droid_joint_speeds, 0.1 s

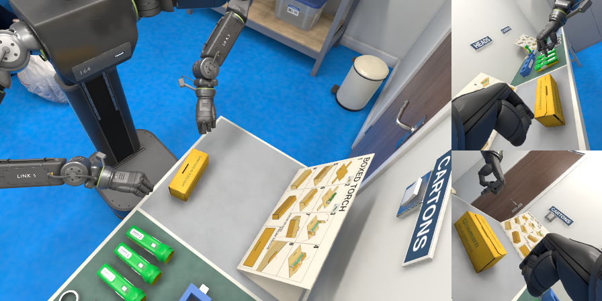R joints 40 63 -67 121 15 -19 43, 493 -124 116, 44 30 -84, 58 63 53, 0, tips 18 37 67, 15 40 104, 5 37 63, -8 33 56, -18 33 50. L joints 101 60 -126 132 27 -32 66, 439 124 130, 16 -14 -98, -73 65 -21, 0, tips 17 -37 68, 15 -39 104, 5 -36 62, -8 -34 56, -19 -32 50. Torso joints 728. Base. Camera 865 -252 917, -34 41 -84, 69 72 8

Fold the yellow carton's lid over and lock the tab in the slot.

done
